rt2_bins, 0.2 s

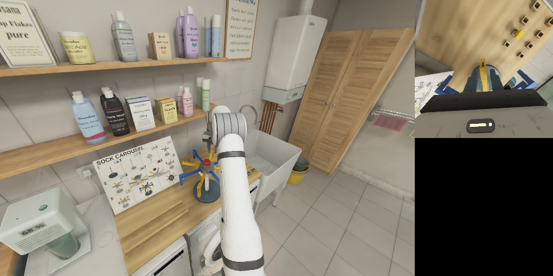R 673 -206 1110, 0 0 -100, -60 -80 0, 28. Base. Camera 6 115 1658, 78 -34 -52, -40 -92 0

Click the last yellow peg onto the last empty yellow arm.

0 128 128 128 128 128 128 189 128 128 128
